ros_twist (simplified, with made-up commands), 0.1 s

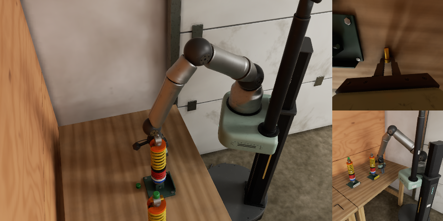R 373 282 16, -14 -10 -98, 60 -80 0, 18. Base. Camera 157 1212 1168, 15 -73 -67, -98 -21 0

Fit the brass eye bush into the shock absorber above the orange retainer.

twist: {linear: {x: 0.001, y: 0.004, z: 0.031}, angular: {x: 0.00, y: 0.00, z: 0.00}}
gripper: {position: 0.000}
cmd_vel: {linear: {x: 0.000, y: 0.000}, angular: {z: 0.00}}
